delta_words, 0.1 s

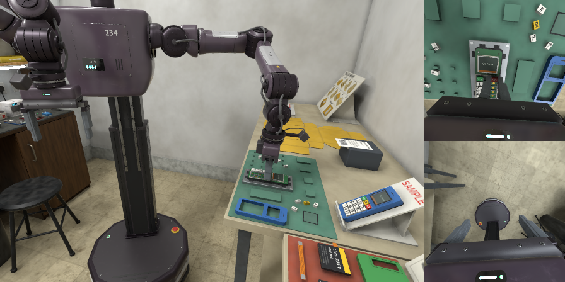R -370 218 525, 0 100 0, -99 0 -16, 110. L 190 389 628, 0 100 0, -29 -1 -96, 13. Base. Camera 1276, 1 40 92, 100 -2 0

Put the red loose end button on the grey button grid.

R right 0 tipaway 0 L left 1 close 3
